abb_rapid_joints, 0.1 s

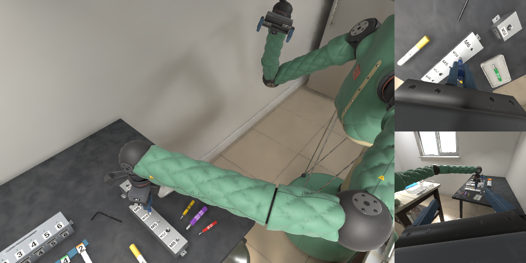R joints 39 25 -9 144 -95 69 -9, 513 -55 365, 23 97 -7, 95 -21 22, 110. L joints 93 59 -94 76 92 -89 -163, 877 583 85, 0 0 -100, 1 -100 0, 11. Torso joints 592. Camera 661 1010 798, 11 -73 -68, -99 -14 -1
T_ROB_R: MoveAbsJ [38.7,24.7,-8.7,143.7,-95.5,69.5,-8.8], vmax, fine, tool0;
T_ROB_R: g_MoveTo 110.0;
T_ROB_L: MoveAbsJ [93.3,59.2,-94.0,76.0,91.6,-88.9,-162.9], vmax, fine, tool0;
T_ROB_L: g_MoveTo 11.4;
Set_torso [591.9];

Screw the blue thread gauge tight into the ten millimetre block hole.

T_ROB_L: MoveAbsJ [93.3,59.3,-94.0,76.1,91.7,-89.0,-162.9], vmax, fine, tool0;
T_ROB_L: g_MoveTo 22.4;
